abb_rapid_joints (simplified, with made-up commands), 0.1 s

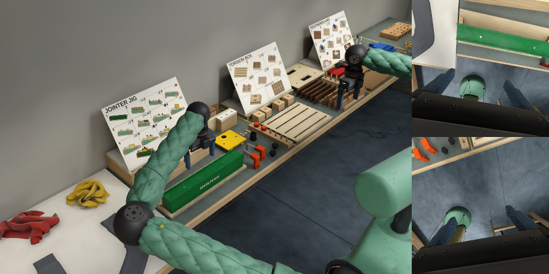R joints 1 110 11 108 113 -94 21, 591 -606 363, 0 0 -100, 0 -100 0, 110. L joints 100 29 -88 93 99 -97 65, 805 34 272, 0 0 -100, 0 -100 0, 110. Torso joints 632. Base. Camera -178 821 1264, 63 -52 -58, -66 -75 -3
T_ROB_R: MoveAbsJ [1.0,110.3,10.9,108.4,112.7,-94.0,20.9], v10, fine, tool0;
T_ROB_R: g_MoveTo 110.0;
T_ROB_L: MoveAbsJ [100.5,29.0,-87.7,93.4,99.3,-96.5,65.2], v10, fine, tool0;
T_ROB_L: g_MoveTo 110.0;
Set_torso [631.5];
Set_base [0.0,0.0,0.0];

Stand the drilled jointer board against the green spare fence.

T_ROB_R: MoveAbsJ [1.0,110.2,10.9,108.3,112.7,-94.1,20.9], v10, fine, tool0;
T_ROB_L: MoveAbsJ [100.5,28.9,-87.7,93.3,99.3,-96.6,65.2], v10, fine, tool0;
